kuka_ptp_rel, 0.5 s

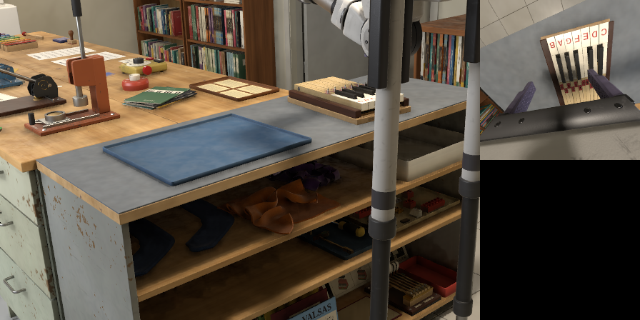R joints 1 109 96 91 71 84 -84, 612 -400 186, 0 0 -100, 11 99 0, 102. Torso joints 640. Camera -723 1136 573, 76 -56 -34, -61 -79 -5

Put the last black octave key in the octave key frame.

PTP_REL {A1 -0.01, A2 -0.02, A3 -0.02, A4 -0.12, A5 -0.14, A6 0.12, A7 0.11}
GRIP(109.8)
